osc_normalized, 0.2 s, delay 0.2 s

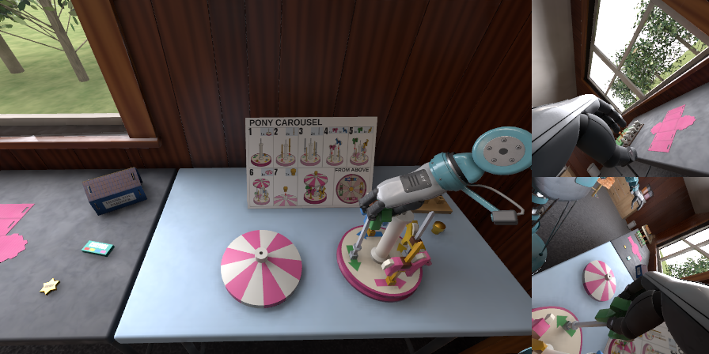R 357 -376 242, 27 -10 -96, 36 93 0, 15, tips 15 32 124, 21 61 125, 4 62 125. L 388 484 256, 57 31 -76, -67 -36 -65, 38, tips 15 -20 125, 21 -74 126, 4 -74 126. Base. Head -22 41. Camera 137 -31 638, 70 -28 -66, -37 -93 0

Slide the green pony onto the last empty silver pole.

[0.000, -0.004, -0.031, -0.002, -0.006, -0.007, 0.99, 0.000, 0.000, 0.000, 0.000, 0.000, 0.000, 0.000, 0.000, 0.000, 0.000, 0.000, 0.000, 0.000, 0.000, 0.000, 0.20, 0.000, 0.000, 0.000, 0.000, 0.000, 0.000, 0.000, 0.000, 0.000, 0.000, 0.000, 0.000, 0.000, 0.000]
